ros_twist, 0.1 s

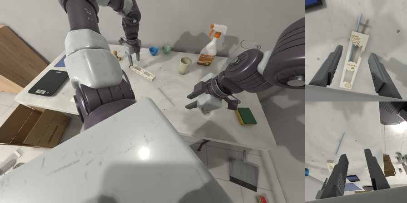R 337 156 173, -12 33 -94, -76 -64 -13, 36. L 329 635 68, -4 3 -100, 95 30 -3, 57. Camera 92 60 542, 29 43 -86, 83 -56 0

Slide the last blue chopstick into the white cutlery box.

right_twist: {linear: {x: 0.042, y: 0.156, z: -0.124}, angular: {x: 0.35, y: 0.37, z: -1.07}}
right_gripper: {position: 0.036}
left_twist: {linear: {x: 0.043, y: -0.119, z: 0.072}, angular: {x: -0.62, y: -0.24, z: -0.05}}
left_gripper: {position: 0.057}
